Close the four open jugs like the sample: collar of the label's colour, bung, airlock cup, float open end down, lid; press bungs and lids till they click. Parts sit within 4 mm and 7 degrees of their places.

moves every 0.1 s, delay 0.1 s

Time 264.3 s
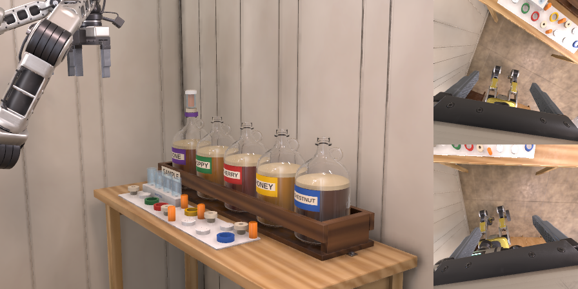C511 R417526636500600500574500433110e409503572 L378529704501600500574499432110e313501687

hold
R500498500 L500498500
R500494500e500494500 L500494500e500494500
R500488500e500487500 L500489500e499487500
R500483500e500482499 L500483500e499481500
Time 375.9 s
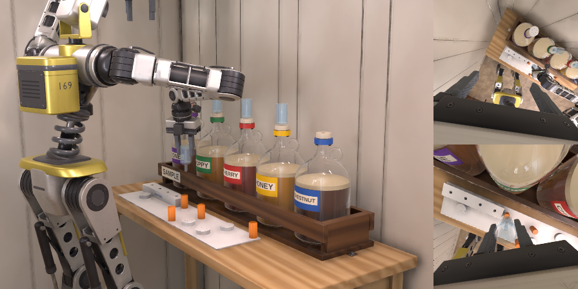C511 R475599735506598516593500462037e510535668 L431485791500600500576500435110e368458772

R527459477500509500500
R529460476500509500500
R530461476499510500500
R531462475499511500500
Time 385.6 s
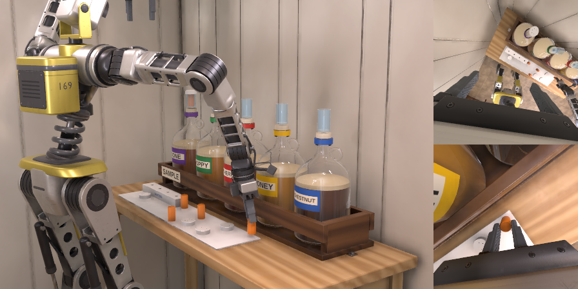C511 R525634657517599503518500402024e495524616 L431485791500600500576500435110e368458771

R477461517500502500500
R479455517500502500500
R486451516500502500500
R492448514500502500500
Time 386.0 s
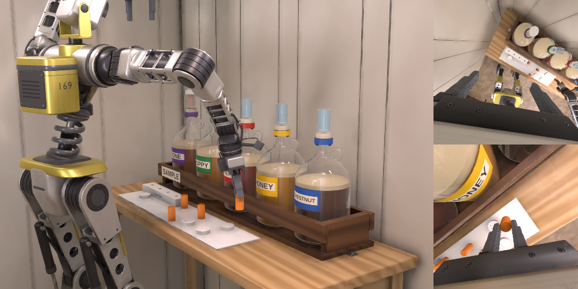C511 R516616664517598503515500401024e487520608 L431485791500600500576500435110e368458771

R498446511500502500500
R504446507500502501500
R511447505500502501500
R516447503500503500500
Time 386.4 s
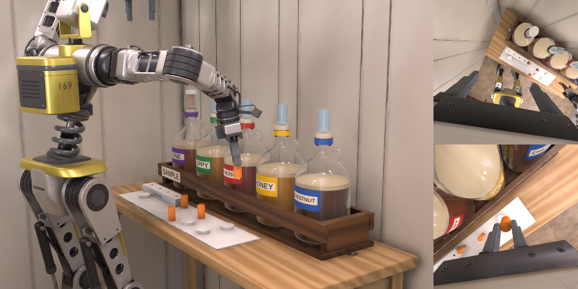C511 R516592668517598502512500401024e481518603 L431485791500600500576500435110e368458771

R521448501500503500500
R524450498500503500500e507505505
R528452496500503501500e511506509
R531454495500503501500
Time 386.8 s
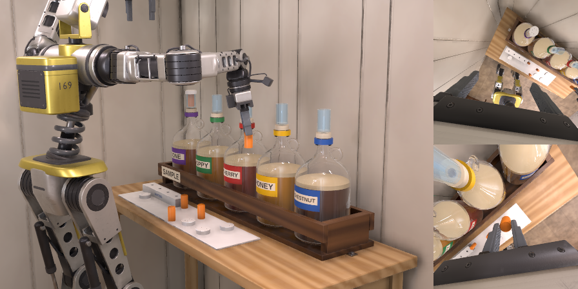C511 R525569668518598502508500400024e481519603 L431485791500600500576500435110e368458771

R534457493499503500500
R537459491
R539462488500502499500
R542466486500503499500
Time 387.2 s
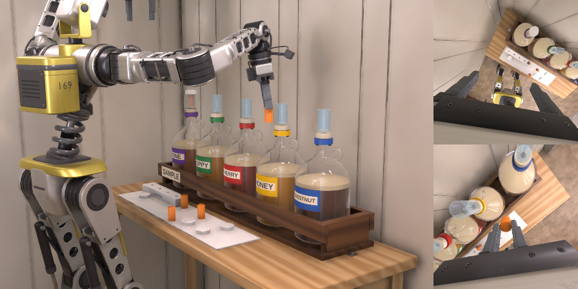C511 R541551664517599501505500400024e488520609 L431485791500600500576500435110e368458771

R544471484500503500500
R547476482500503500500
R548483480
R546492478499502498500
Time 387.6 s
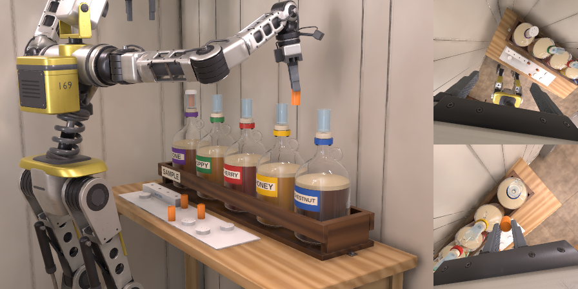C511 R560538657516599501500501400024e497518619 L431485791500600500576500435110e368458771

R539500479499502498500
R530505483499502499500
R519506489
R509503495
